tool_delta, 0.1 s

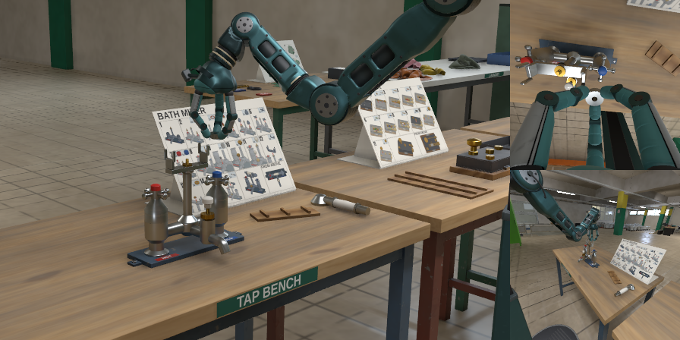R -87 334 1741, -1 100 1, 93 1 37, 21, tips 0 -19 152, 15 9 152, -17 10 153. Base. Camera 1465, 0 24 97, 100 -1 0

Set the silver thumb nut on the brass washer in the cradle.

R487453507499499508485t500508497i489494494m512492494 B500500500
